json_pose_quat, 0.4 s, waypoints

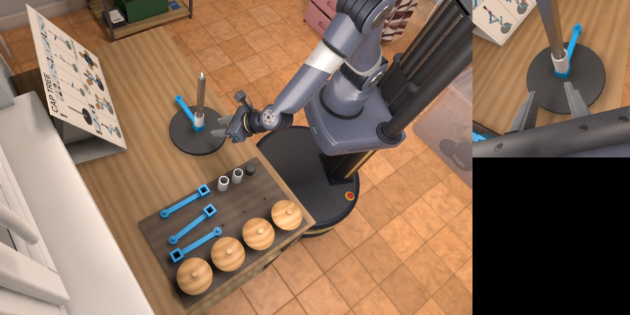R 519 69 116, 58 -41 -71, -58 -82 1, 41. Base. Camera 707 644 1005, -21 -45 -87, -97 20 13
{"arm": {"position": [0.519, 0.069, 0.116], "rotation": [0.120, 0.881, -0.277, 0.364], "gripper": 0.041}, "base": [0.000, 0.000, 0.000]}

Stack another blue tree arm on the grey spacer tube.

{"arm": {"position": [0.562, 0.221, 0.106], "rotation": [0.201, 0.796, -0.466, 0.330]}}
